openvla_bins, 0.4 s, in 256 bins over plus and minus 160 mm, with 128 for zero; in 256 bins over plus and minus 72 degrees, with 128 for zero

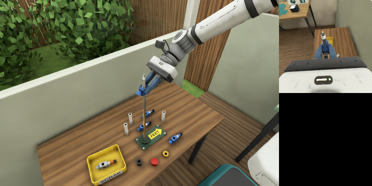R 22 -16 557, -64 77 5, -59 -53 61, 20. Camera 751, -3 -73 -68

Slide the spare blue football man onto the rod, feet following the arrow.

131 194 189 128 128 128 0
